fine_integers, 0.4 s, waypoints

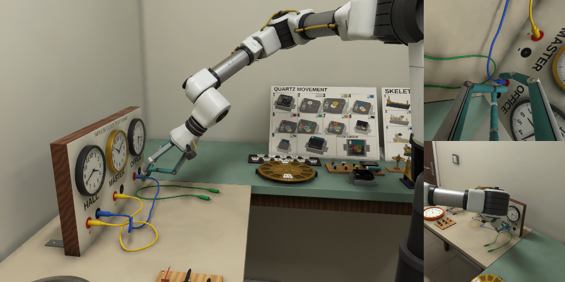R 618 -377 52, 66 -8 -75, 74 -8 66, 32, tips 0 28 181, 18 10 200, -18 9 199. Camera 405 567 433, 3 -96 -27, -100 -3 0
61841,-37689,5249,18845,16801,6326,3242,0,2759,18133,1750,958,19961,-1797,944,19920

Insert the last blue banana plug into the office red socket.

61853,-37639,5223,18450,16491,6814,3291,0,2775,18122,1788,939,19918,-1800,951,19929
